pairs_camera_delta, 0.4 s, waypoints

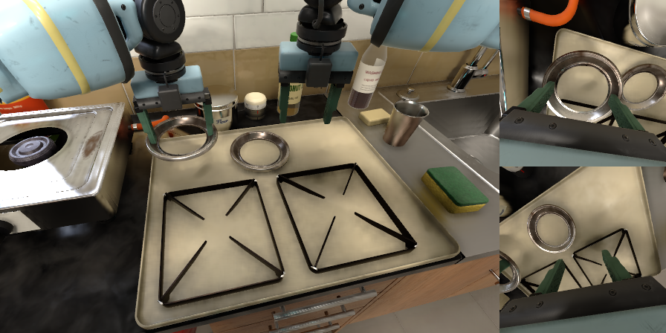R 103 -95 444, 1 71 71, 100 3 -4, 70. L -137 -69 480, 0 70 71, 97 -17 16, 101. Base. Head -12 45. Camera 1232, 0 -71 -71

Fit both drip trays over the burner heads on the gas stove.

R: position x=-51 y=-16 z=+32 | L: position x=-58 y=-26 z=-45 rotation rx=-0.1 ry=+0.1 rz=+0.2 grip=+8 | base forward=+0 left=+0 turn_left=+0.0 | head pan=+0.1 tilt=+0.0
